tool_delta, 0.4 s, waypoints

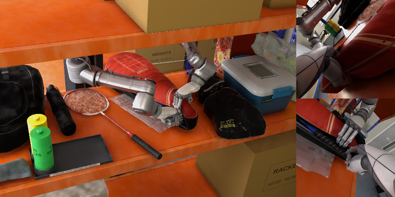R 155 1022 1312, 25 97 2, 82 -22 53, 0, tips 27 85 102, 31 121 130, 5 43 70, -11 41 64. L 208 1005 1428, -1 98 -20, 88 10 47, 20, tips 14 -24 134, 24 -62 134, 6 -58 138, -11 -65 132. Base. Camera 1064, 3 55 83, 100 -5 0

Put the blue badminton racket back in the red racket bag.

R501498512501500500500t500500501i500495502m500500499r500500500 L500500500500500500490t501487498i500500500m500510495r500502499 B500500500
